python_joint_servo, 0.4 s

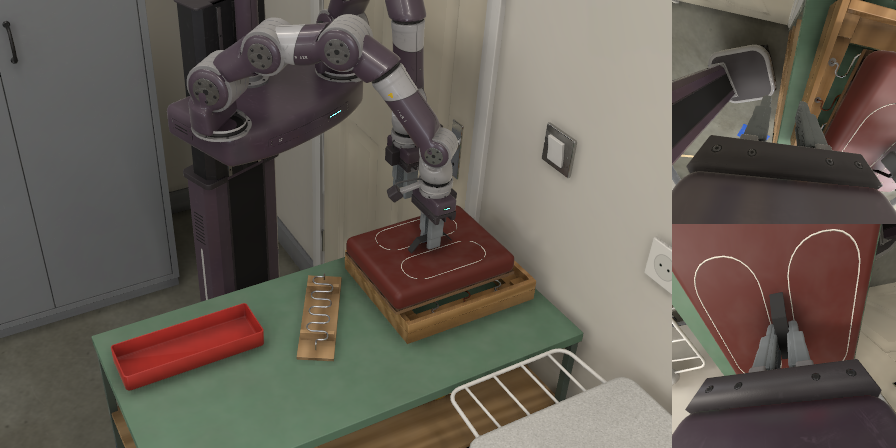R joints -22 51 14 75 0 40 -49, 508 -6 145, 0 0 -100, -94 33 0, 16. L joints -15 22 36 116 -3 6 -91, 331 118 134, 1 0 -100, 94 -33 1, 36. Torso joints 848. Base. Camera 1394 -1227 1257, -56 59 -58, 72 69 1
right.servo_j([-0.387, 0.899, 0.237, 1.316, -0.001, 0.691, -0.849])
right.gripper.move(0.016)
left.servo_j([-0.265, 0.383, 0.626, 2.021, -0.059, 0.103, -1.588])
left.gripper.move(0.036)
torso.move(0.848)
base.move(0.000, 0.000, 0.000)

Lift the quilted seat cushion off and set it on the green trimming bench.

right.servo_j([-0.172, 0.786, 0.309, 1.459, 0.002, 0.591, -1.067])
right.gripper.move(0.011)
left.servo_j([-0.266, 0.383, 0.628, 2.021, -0.063, 0.102, -1.584])
